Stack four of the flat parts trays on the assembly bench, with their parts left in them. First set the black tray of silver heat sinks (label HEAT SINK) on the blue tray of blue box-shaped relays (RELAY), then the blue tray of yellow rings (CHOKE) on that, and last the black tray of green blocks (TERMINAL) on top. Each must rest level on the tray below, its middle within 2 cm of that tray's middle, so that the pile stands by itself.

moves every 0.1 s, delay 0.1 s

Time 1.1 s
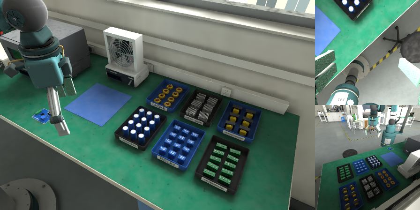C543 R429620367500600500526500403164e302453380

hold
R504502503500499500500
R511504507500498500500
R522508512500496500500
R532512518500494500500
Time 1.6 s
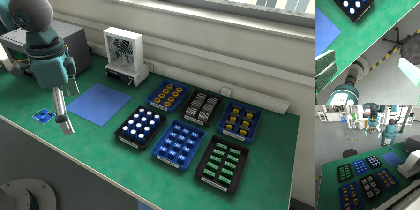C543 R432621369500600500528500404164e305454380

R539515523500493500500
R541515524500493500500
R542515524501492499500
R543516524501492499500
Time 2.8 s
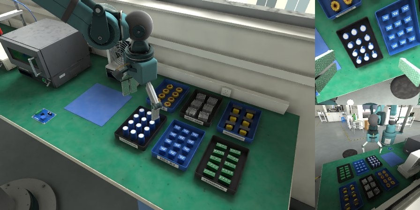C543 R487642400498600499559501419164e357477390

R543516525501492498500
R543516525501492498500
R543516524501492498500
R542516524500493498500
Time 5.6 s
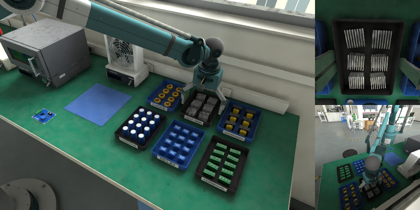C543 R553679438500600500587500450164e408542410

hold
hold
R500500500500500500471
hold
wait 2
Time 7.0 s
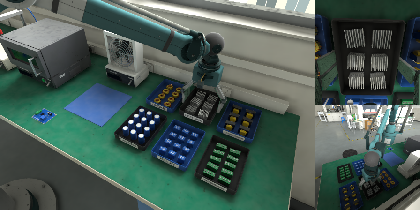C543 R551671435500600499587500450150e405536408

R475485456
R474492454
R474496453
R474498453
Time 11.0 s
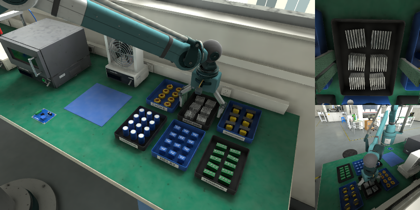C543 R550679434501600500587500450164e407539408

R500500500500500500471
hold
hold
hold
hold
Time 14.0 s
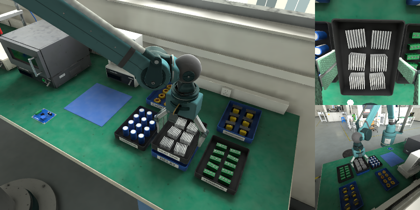C543 R522667384500600500587500450149e389506384

R499507501
R500508500
R500506500
R500504500
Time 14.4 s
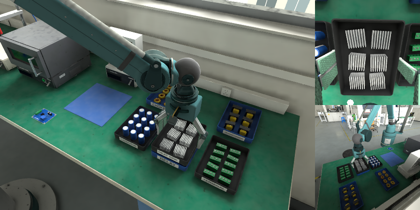C543 R522670384501600500587500450149e390507384

R500502500
hold
hold
R500501500500500500515
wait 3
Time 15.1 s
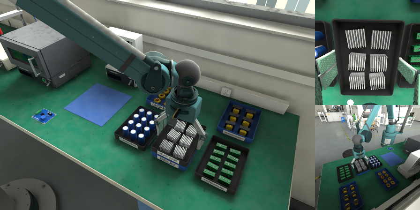C543 R522671384501600500587500450149e391508384

hold
hold
hold
hold
R500491501
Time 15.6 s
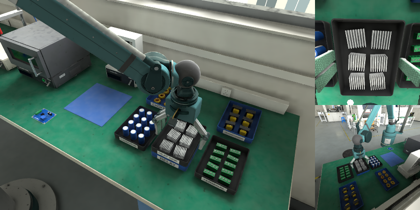C543 R522672384501600500587500450164e391508384

R499481505
R498474517
R497474530
R495484542
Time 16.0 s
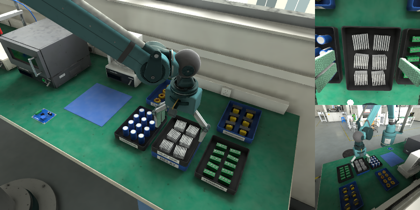C543 R521663390500600500587500450164e388505385

R495496549
R496504553
R495504553
R494504553
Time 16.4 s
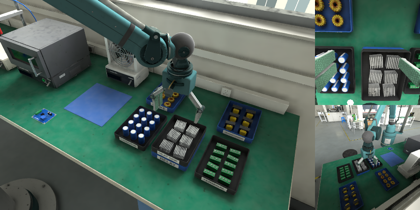C543 R519661411501600499587499450164e386502395

R495505553
R495505553
R494505553
R494506552
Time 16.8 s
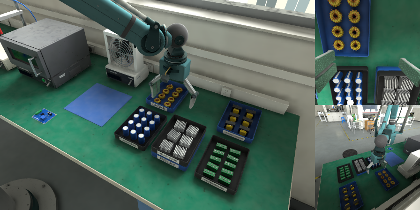C543 R517663435501600499587499450164e385504406

R495507550
R496508544
R496508536
R498508524
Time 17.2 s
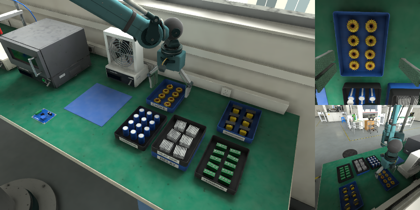C543 R514666455501600499587499450164e386508416

R499507515
R500505506
hold
hold
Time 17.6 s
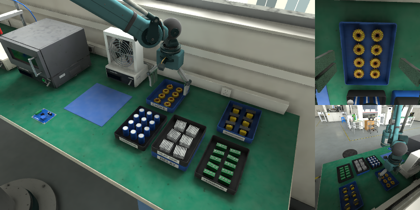C543 R514669461501600499587499450164e386510420

R500500500
R500501500
R500508500
R499515500
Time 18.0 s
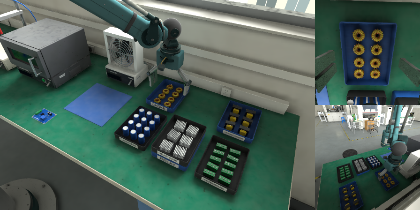C543 R514669461501600500587500450164e386510420

R499518500
R499517500
R501514500
R501510500
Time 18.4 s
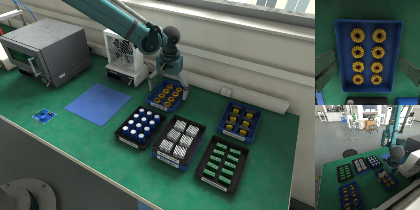C543 R514677461501600500587499450164e389514421

hold
R499501500
hold
hold
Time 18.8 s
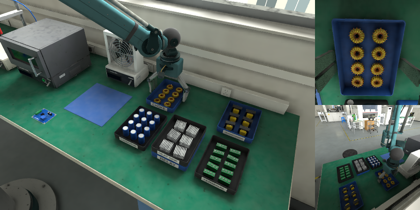C543 R514679461501600500587500450164e390515421

R500500500500500500471
hold
hold
hold
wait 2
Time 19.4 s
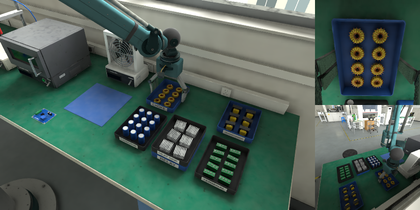C543 R514679461501600500587500450150e390515421

R500499500
R500493500
R500485498
R500474494
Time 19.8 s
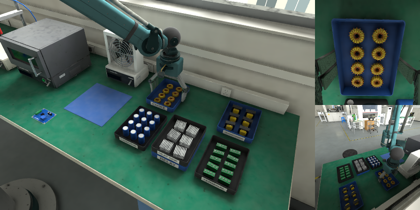C543 R514677461501600500587500450149e389515421

R502466489
R503463478
R503467466
R504476456
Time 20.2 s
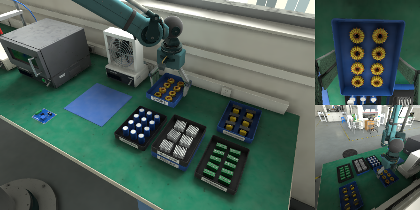C543 R515663453500600500587500450149e385507417

R505485451
R506492449
R505495448
R505497448
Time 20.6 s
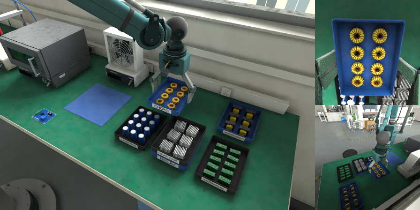C543 R517657432501600501587500450149e383502406

R505497448
R505497448
R505498448
R505499450
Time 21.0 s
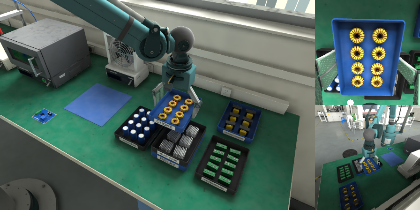C543 R519657409500600501587500450149e384500396

R505500453
R504500460
R504502467
R503504478
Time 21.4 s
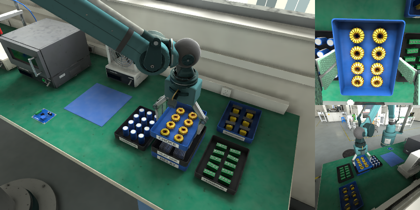C543 R521657390500600501587500450149e385501387

R501505486
R500502494
R500500499
hold
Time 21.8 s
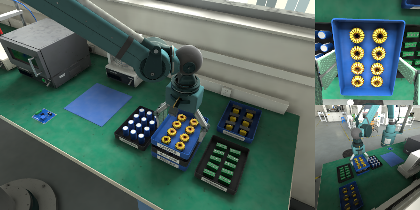C543 R522659384501600500587500450149e386502384

hold
R500503501
R500507501
R500508501
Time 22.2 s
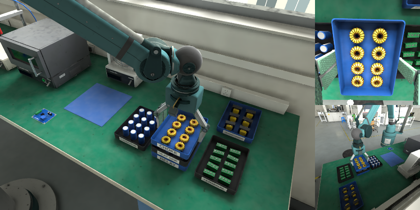C543 R522661385501600500587499450149e386503384

R500506500
R500504500
R500502500
R500500500
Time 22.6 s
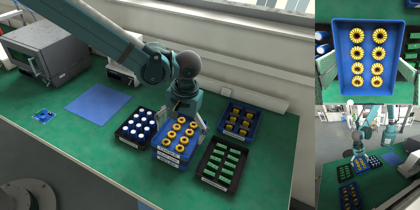C543 R522664385501600500587499450149e388505384

hold
hold
R500501500500500500511
hold
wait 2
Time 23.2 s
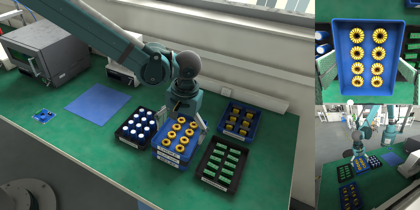C543 R522664385501600500587500450149e388505384

hold
R500501500
hold
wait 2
R501492500
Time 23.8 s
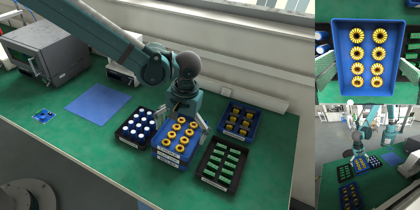C543 R522664385501600500587500450161e388505384

R502482499
R508472495
R517468490
R528476483
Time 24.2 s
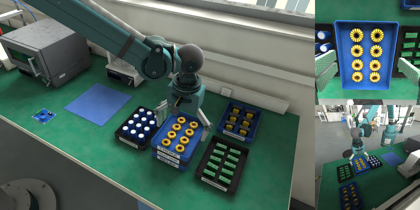C543 R523657384500600500587500450161e386503384

R538487478
R543496475
R544500474
R544504474
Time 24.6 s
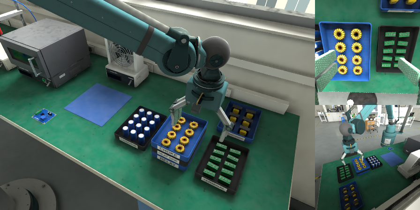C543 R538649375499600500587501450161e393511380

R543508474
R536519479
R528532484
R517536490
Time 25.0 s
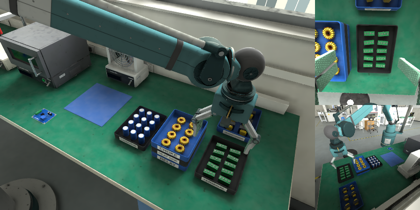C543 R556653365498600501587502450160e404530375

R508533494
R503525498
R501516499
R500508500
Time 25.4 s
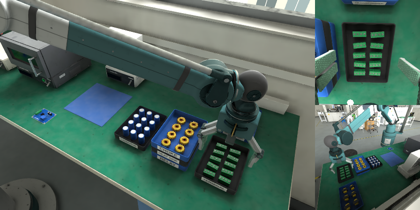C543 R561667362500600500587500450161e409540373

hold
hold
hold
R500505499
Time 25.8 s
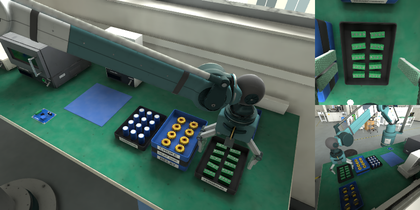C543 R561669362501600500587500450161e409541373

R500510499
R501512499
R501510500
R501509500
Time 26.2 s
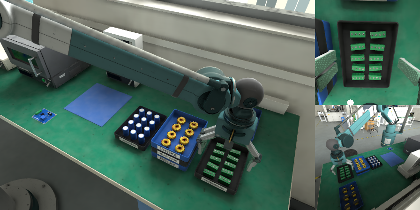C543 R561672362501600500587499450161e410543373

R500508500
R501508499
R502508499
R502508499
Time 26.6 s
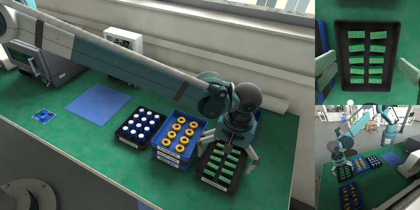C543 R561676361501600500587499450161e411545373

R501506499
R500504500
hold
hold
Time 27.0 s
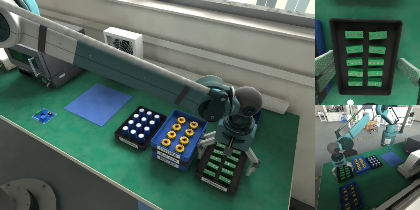C543 R562679361500600500587500450160e412547373

hold
R500500500500500500475
hold
hold
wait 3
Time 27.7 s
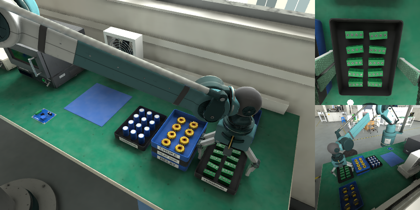C543 R562679361501600500587500450153e412547373

hold
hold
R500496500
R500489500
R500477500
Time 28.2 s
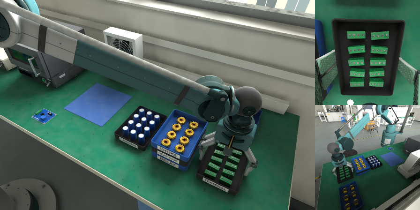C543 R562678361501600500587500450149e412547373

R500466500
R496457502
R491451505
R482453510
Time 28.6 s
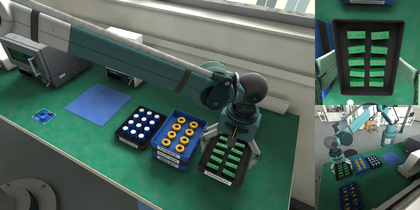C543 R561665362500600500587500450149e409540373

R471461517
R461474522
R456486525
R455496527
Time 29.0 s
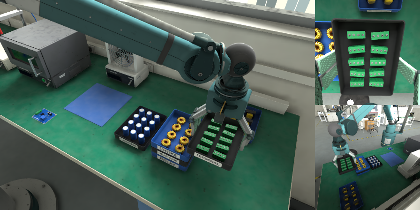C543 R549649368502600500587498450149e397518377

R455501528
R459504524
R465505521
R475507515
